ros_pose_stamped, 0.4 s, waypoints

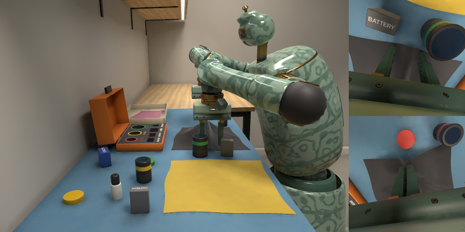R 432 104 835, 1 0 -100, -100 -5 -1, 3. L 420 323 809, 0 1 -100, 100 6 1, 42. Base. Camera 452 1104 1087, 10 -96 -24, -99 -10 -3
right_pose: {position: {x: 0.4321, y: 0.1040, z: 0.8350}, orientation: {x: -0.725, y: 0.689, z: -0.001, w: 0.003}}
right_gripper: {position: 0.0025}
left_pose: {position: {x: 0.4198, y: 0.3235, z: 0.8095}, orientation: {x: -0.687, y: -0.727, z: -0.006, w: 0.003}}
left_gripper: {position: 0.0422}
base: {forward: 0.0000, left: 0.0000, turn_left: 0.000}

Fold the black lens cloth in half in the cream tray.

right_pose: {position: {x: 0.4318, y: 0.1045, z: 0.8346}, orientation: {x: -0.725, y: 0.689, z: -0.001, w: 0.003}}
right_gripper: {position: 0.0000}
left_pose: {position: {x: 0.4200, y: 0.3228, z: 0.8048}, orientation: {x: -0.687, y: -0.726, z: -0.007, w: 0.003}}
base: {forward: 0.0001, left: 0.0001, turn_left: 0.000}
